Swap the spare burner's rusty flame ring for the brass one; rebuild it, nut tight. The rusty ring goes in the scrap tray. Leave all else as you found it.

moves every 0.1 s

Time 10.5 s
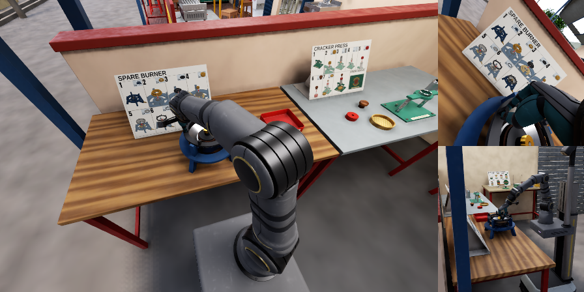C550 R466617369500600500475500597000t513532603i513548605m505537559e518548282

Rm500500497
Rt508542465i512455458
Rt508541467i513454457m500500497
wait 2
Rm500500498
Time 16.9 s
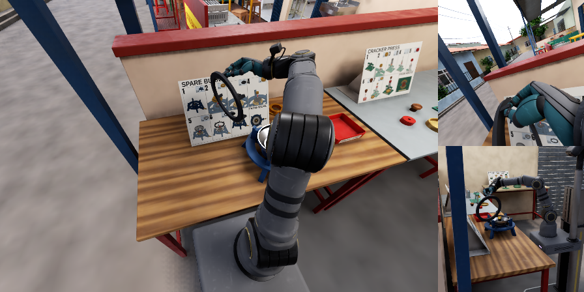C550 R508567380410536477475500597000t512538601i513553605m506538552e531549292

hold
hold
hold
R490498493
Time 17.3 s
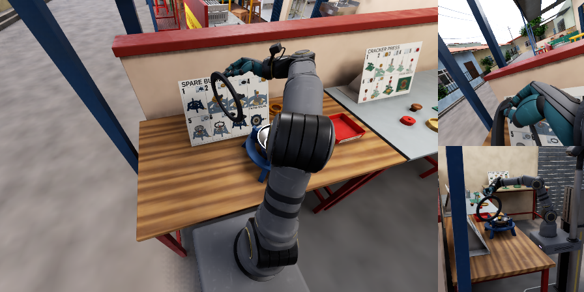C550 R508567380410536477475500597000t512538601i513553605m506538552e531549292

R478499486t510533476i516450453
R461499476500501500500
R448499469
R439499463500502500500
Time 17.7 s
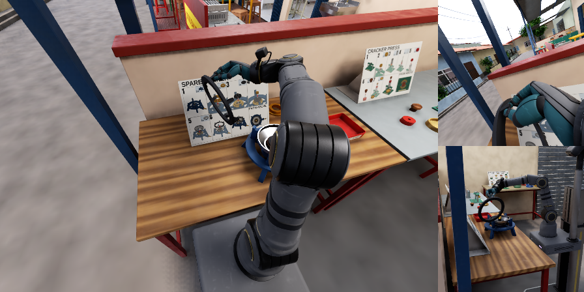C550 R496567373409535477476500597000t512538602i513553605m506538552e531547284

R435501460
R434502459500502500500
R435506460
R442518464500502499500
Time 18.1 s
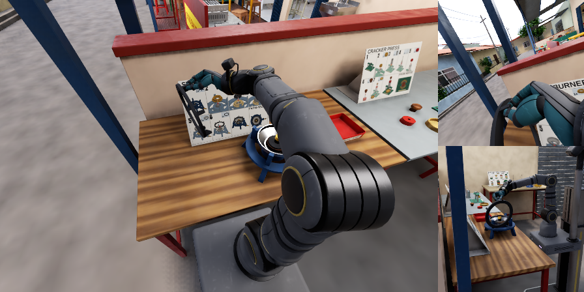C550 R475569361409535479478500597000t512538602i513553605m506538552e532545270

R451533470
R466551479
R480564488
R492570494
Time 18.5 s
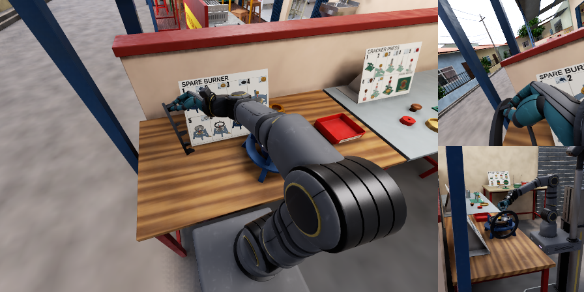C550 R464584355409536480479500598000t513538602i513553605m506538552e533545266

R498569498
R501560500
R501550500
R498540499
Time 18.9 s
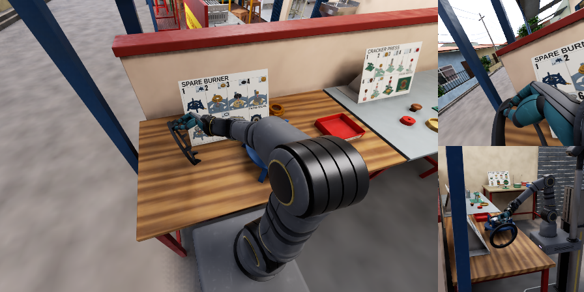C550 R463603354409536480479500598000t512538602i513553605m506538552e529545274

R493531498
R483521496501500496500
R473513494502500491500
R464508492504500484500
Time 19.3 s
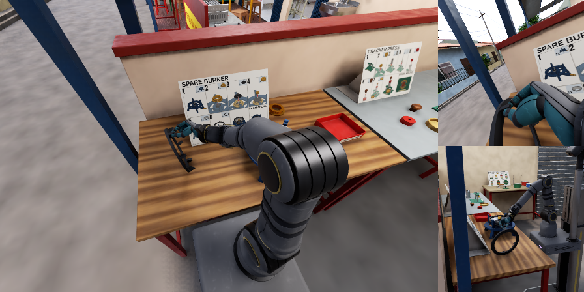C550 R458610353411540480479500598000t513538602i513553605m506538552e526546279

R458508490505500479500
R456512489506500475500
R456516489506501474500
R460519490506501475500
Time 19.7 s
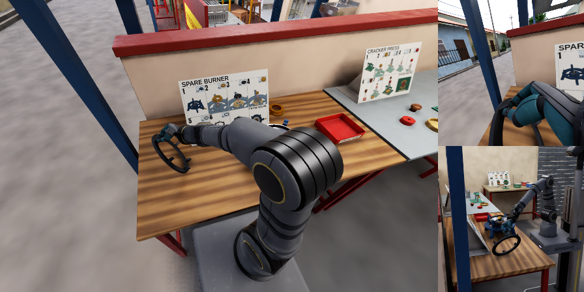C550 R444615350424562483478500598000t514537602i513552605m506538552e524546278

R465521492505501476500
R470519493505501479500
R474517495505501482500
R477515497505500485500
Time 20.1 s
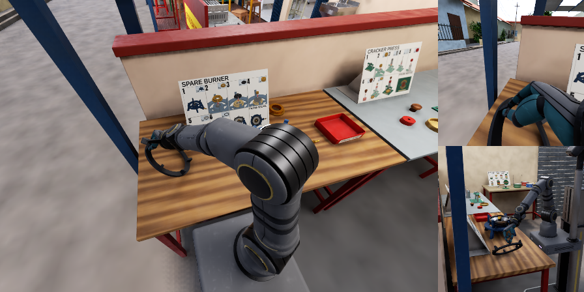C550 R435622348440579486478501598000t514536602i513552605m506538552e519547280

R479515497504500486500
R477519496504500483500
R475525495505501479500
R473530495507501476500
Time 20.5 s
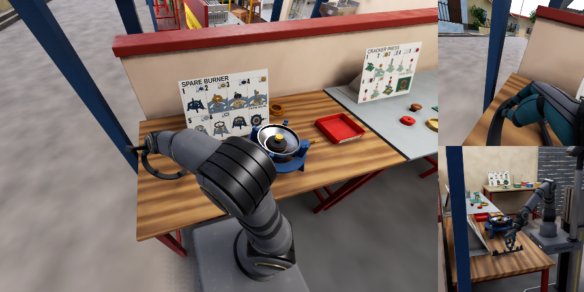C550 R428630346456589489478502598000t515536603i513551605m506538552e506550277

R474532495508501475500t507536473
R477532495508500476500
R481530495506500479500
R486527496505500482500
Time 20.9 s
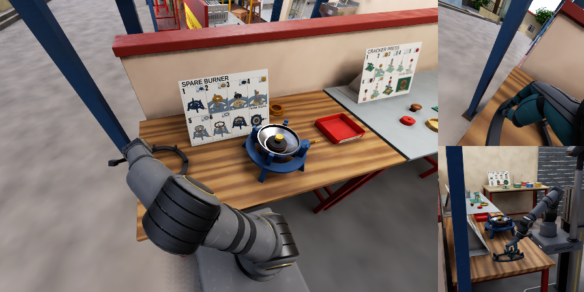C550 R422641345480598496478500598000t514536603i513551605m506538552e487561269

R490523497504500486500
R493520498503500488500
R494518498502500489500
R496516499502500491500
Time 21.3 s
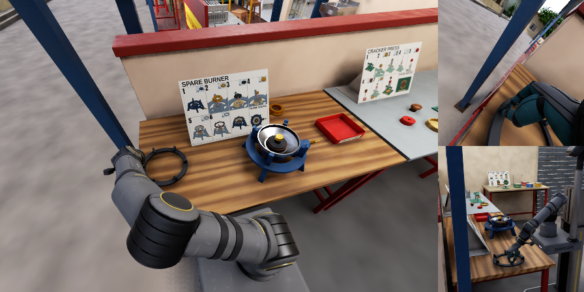C550 R419648345494600499478500598000t514536603i513551605m506538552e479569266

R497513500502500492500
R498509500501500494500
hold
hold
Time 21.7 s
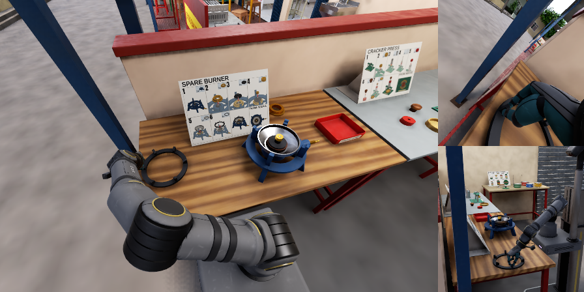C550 R419651344500600500478500598000t514536603i513551605m506538552e476574265

hold
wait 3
R501500500t504526485i510461474
Rt501507498i502487496
Rt500499500i500501500
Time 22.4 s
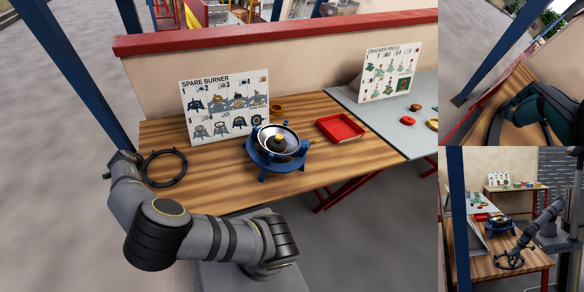C550 R419651345500600501478500598000t514533604i513550605m506538552e476574265

Ri500503500
Rt501500499i500503500
Rt501499499i500503500
Rt500492500i500507500m500500502
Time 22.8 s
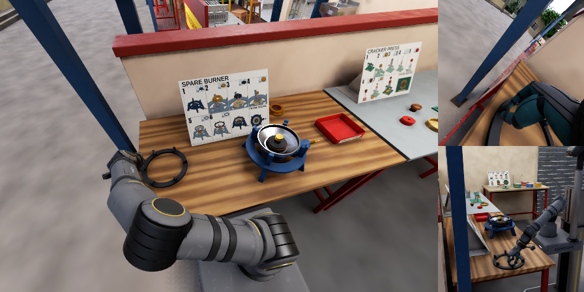C550 R419651344500600500478500598002t515531603i513554605m506538552e476574266

Rt499488500m500499506
Rt499490501i500504500m500499507
Rt499495501i500500501m500499506
R501497501i499498501m500500504
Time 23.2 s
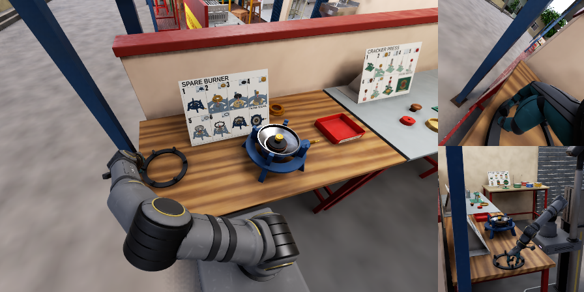C550 R419651344500600500478500598014t513521604i513559605m506536560e476574266

R501489501i500498500m500500503
R501480501
R500474500
R501472500
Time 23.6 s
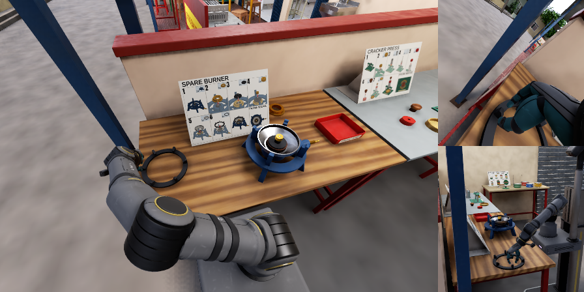C550 R419646345500600500478500598013t513521604i513558605m506536562e477572265

R500476500
R501481501
R501488501
hold
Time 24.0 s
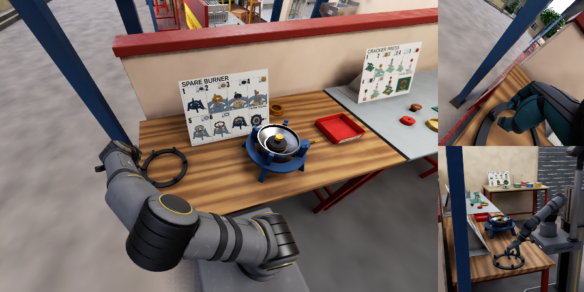C550 R419640345500600500478500598013t513521604i513558605m506536562e479570265

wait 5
R500500501
hold
hold
hold
Ri500501500
Rt499495501i500506502m499500506
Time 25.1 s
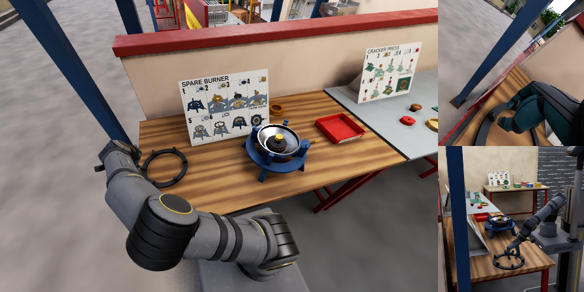C550 R419640345500600500478500598014t513521604i513558605m506536562e479570265

Rt499485502i500517502m499504521
R501500500t500475500i503525500m498524538
Rt500474498i505524497m498544536
Rt500481497m497544522
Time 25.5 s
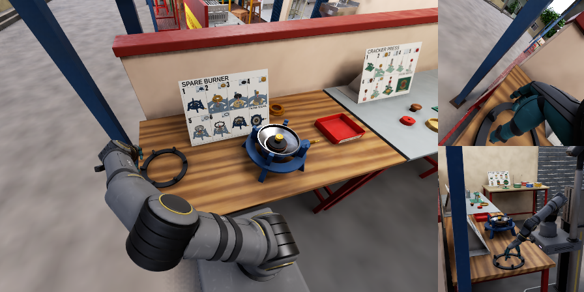C550 R419640344500600500478500598067t513496605i516585605m502565604e479570265

Rt500490498m501533506
Rm501517500
Ri500501500
R501497501
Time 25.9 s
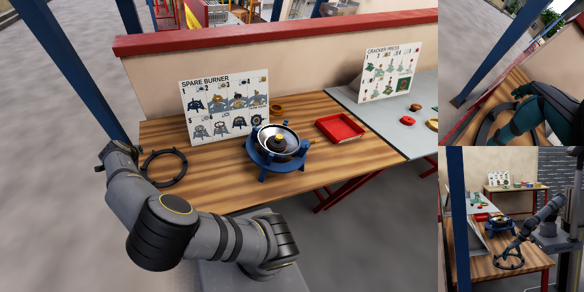C550 R419640344500600500478500598081t513490603i518589604m503589606e479570265

R501489501
R501477501
R500463501
R501452500
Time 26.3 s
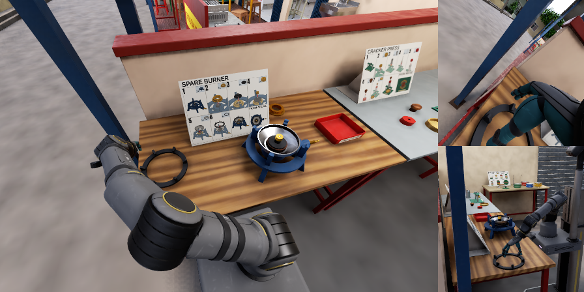C550 R419633345500600500478500598081t513490603i518589604m503590605e481568265

R501446501
R501447501
R501452501
R501459501
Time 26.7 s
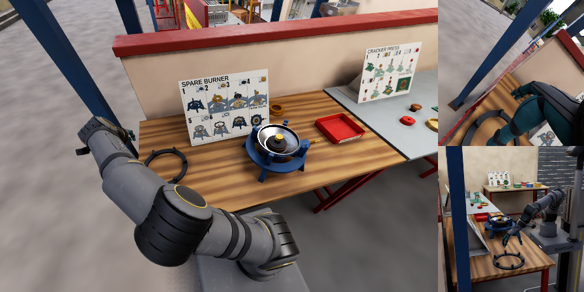C550 R418617345500600500478500598081t513490603i518589604m503590605e484564266

R501469501
R501478500
R501487500
hold
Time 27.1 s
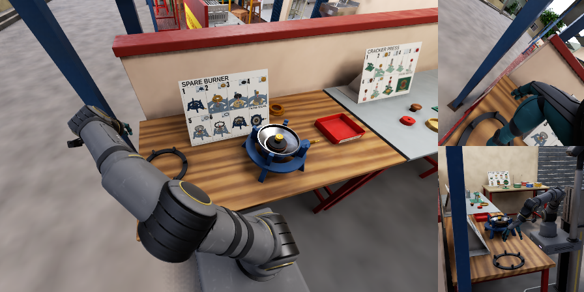C550 R419611344500600500478500598081t513490603i518589604m503590605e486562267

hold
hold
hold
B500499500
B497493500
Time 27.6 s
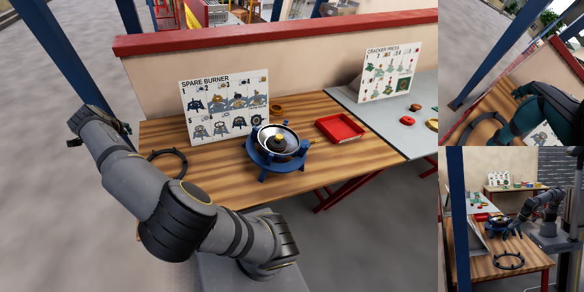C550 R419610344500600500478500598081t513490603i518589604m503590605e486562267

B492483500
B487472500
B482462500
B478453501
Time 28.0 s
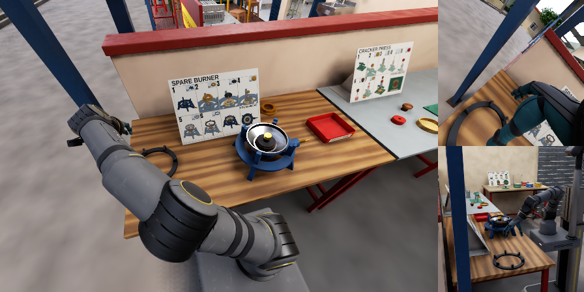C550 R419610344500600500478500598081t513490603i518589604m503590605e484562268

B476446501
B474442500
B472440500
B472439501
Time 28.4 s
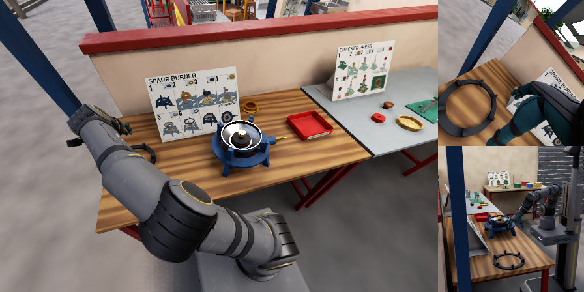C550 R419610344500600500478500598081t513490603i518589604m503590605e483562268

B473441501
B475445501
B477450500
B481458500
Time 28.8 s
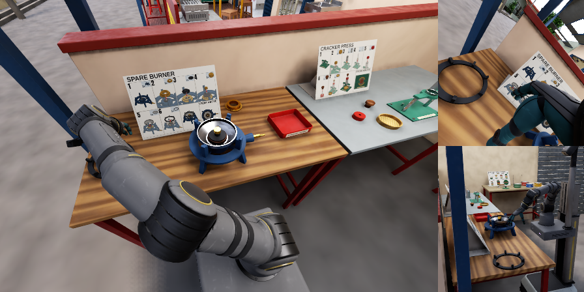C550 R418610344500600500478500598081t513490603i518589604m503590605e483562268

B485468500
B490478500
B495489500
hold
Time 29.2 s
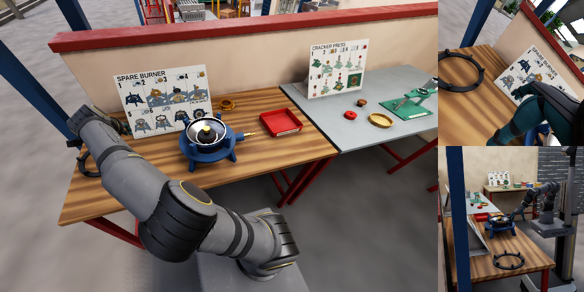C550 R418610344500600500478500598081t513490603i518589604m503590605e485562267

hold
hold
hold
hold
hold
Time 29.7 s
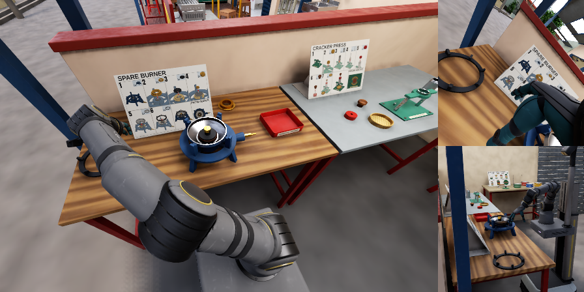C550 R419610344500600500478500598081t513490603i518589604m503590605e486562267

R503491502499504501500t500503501i500496501m500496500
R507484504498508501500t500509501i500491501m500490500
R519480509497514502500t500511501i500488501m500489500
R533483514496518502500t500512500i500488500m500489500
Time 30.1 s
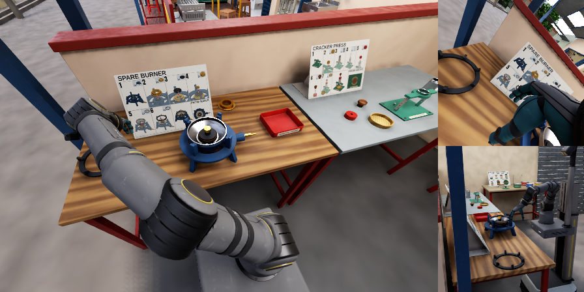C550 R421606346499600498487501599068t513499605i518578606m503580605e486562268

R547488520495521503500t500511500i500489500m500488500
R556493524494523503500t500512500i500489500m500488500
R562497527494524503500t500513500i500489500m500488500
R564499528494525503500t500512500i500489500m500488500
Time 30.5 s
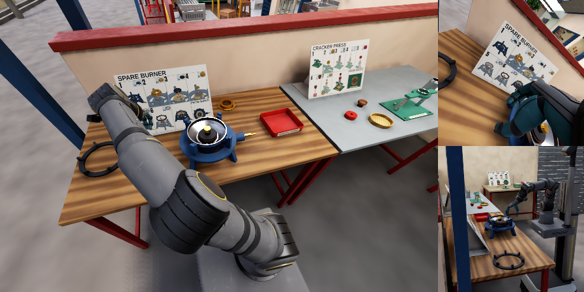C550 R438604352494600493511507599040t513513605i518565606m503566606e490558269

R565500528494525503500t500509500i500495500m500495500
R565500527494525503500t500503500i500496500m500495500e510494508
R566500527494525503500t500503500e508495510
R566500527494525503500t501508498i500492498m500495499
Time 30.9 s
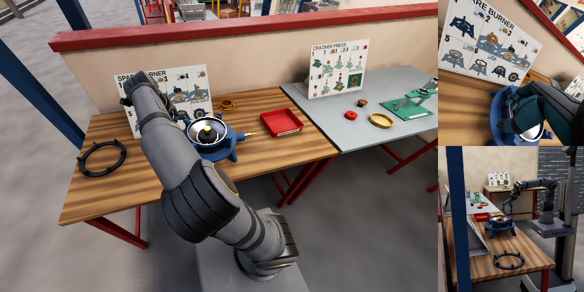C550 R457604361488599489536514592028t513519605i518559606m503559606e494556271

R566500528494525503500t500501500i500499500m500499500
R566500528494525503500
R565500528494525503500m500501500
R565500527494525503500
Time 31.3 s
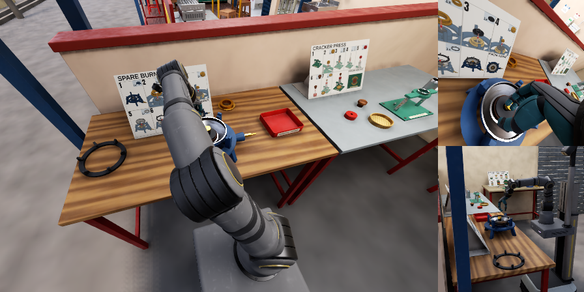C550 R477604369481597487559522578026t513520605i518558606m503559605e496555277

R565500527495525503500
R564501526495525503500
R561505525495525503500
R555511522494524503500
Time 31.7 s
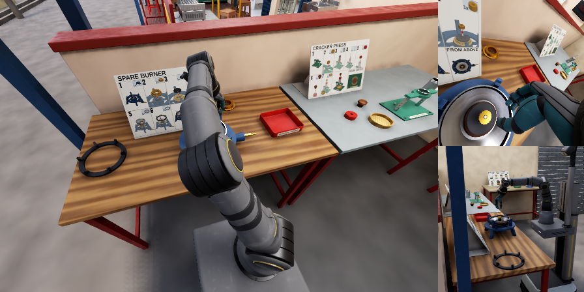C550 R496605377474596487576528558026t513520605i518558606m503559605e497556286

R546519519494524503500
R536527515495523503500
R525531510496521503500
R517532506496518503500e493515518
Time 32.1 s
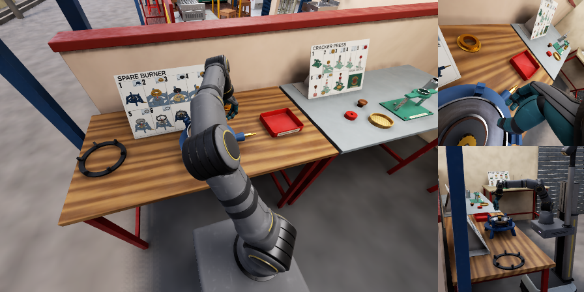C550 R507613381468594489587534537026t513520605i518558606m503559605e497560295

R510528503497513502500
R506522502498510501500
R503514501
hold
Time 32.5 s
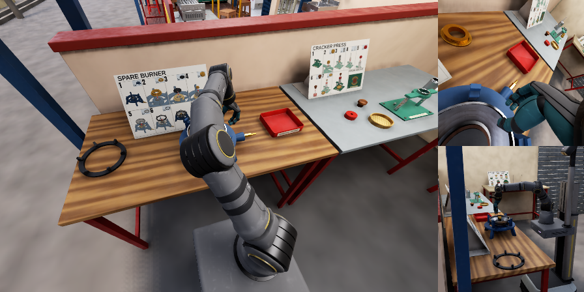C550 R509619382466593490590535527026t513520605i518558606m503559605e495564298

hold
hold
hold
R500509500
R499518500
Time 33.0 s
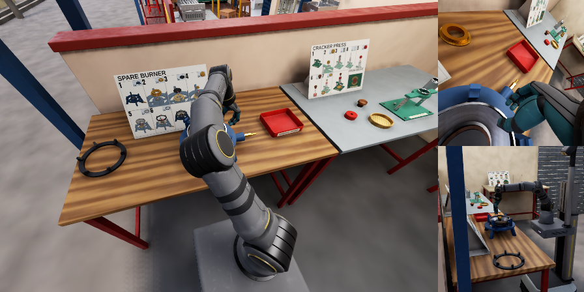C550 R509620382466594490590535526026t513520605i518558606m503559605e495564298

R499523500
R499521501
R500514501
hold
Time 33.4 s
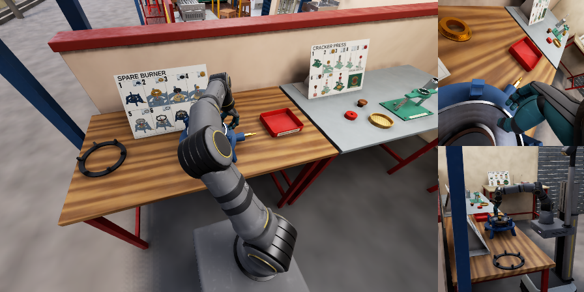C550 R508627382466594490590535526026t513520605i518558606m503559605e494565299

hold
hold
hold
Rt500504500i500496500m500497500
Rt500506500i500494500m500495500
